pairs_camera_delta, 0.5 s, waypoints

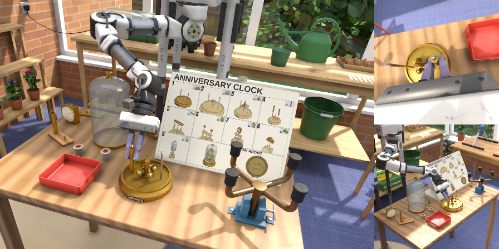R -159 90 782, -18 97 -18, -98 -17 10, 13. Base. Camera 567, 9 -86 -50

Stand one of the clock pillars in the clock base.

position x=+0 y=+3 z=+2 rotation rx=+0.0 ry=+0.0 rz=+0.1 grip=-13 | base forward=+0 left=+0 turn_left=+0.0
